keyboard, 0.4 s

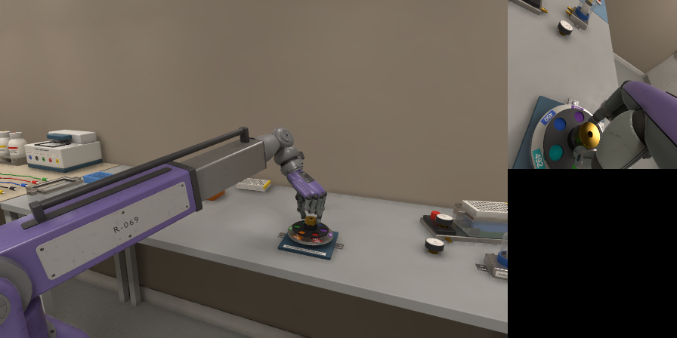R 161 358 787, -1 100 0, 73 0 -69, 14, tips 16 23 121, 15 71 123, 7 32 70, -8 29 64, -17 31 56. Base. Camera 431, 0 27 96, 100 0 0

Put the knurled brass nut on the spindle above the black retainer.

> f1 w1 q45 z3 thumb 0 -1 0 index 0 2 0
